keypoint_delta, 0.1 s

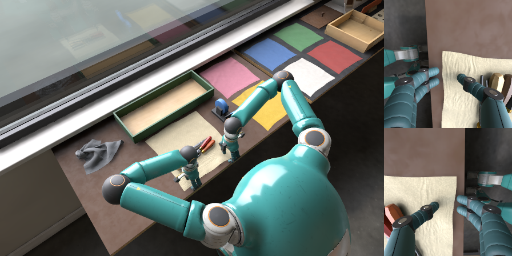R 153 1101 662, 0 100 0, 61 -1 -79, 34, tips 0 -26 145, 12 25 147, -12 25 147. L -26 1101 525, 2 100 0, -61 1 79, 34, tips 0 26 145, 12 -25 147, -12 -25 147. Base. Camera 1119, -2 80 60, 100 2 0

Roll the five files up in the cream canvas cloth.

R500504500497499503503499496t500499501i500499500m500500500 L500504500497500504503500497t500500500i500500500m500500500
